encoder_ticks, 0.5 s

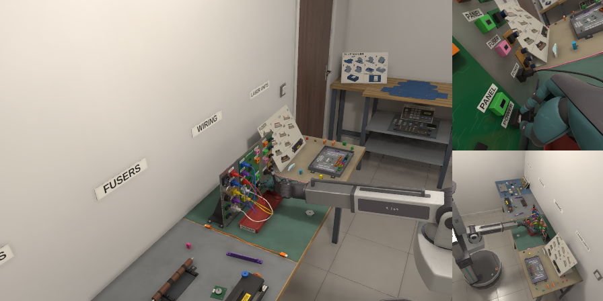R joints 7 82 177 -61 -45 156, 852 -224 923, 89 -15 -43, -24 -96 -16, 0, tips 9 36 122, 20 59 122, 7 33 70, -8 29 64, -17 31 57. Torso joints 601. Base. Camera 428 1257 1964, 34 -81 -47, -93 -35 -6
2133,2983,177,1355,1537,3822,0,9,36,122,20,59,122,7,33,70,-8,29,64,-17,31,57,601,0,0,2048

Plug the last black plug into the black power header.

2126,2999,172,1393,1467,3720,1,16,46,119,18,50,119,7,33,70,-8,29,63,-16,31,58,601,0,0,2048
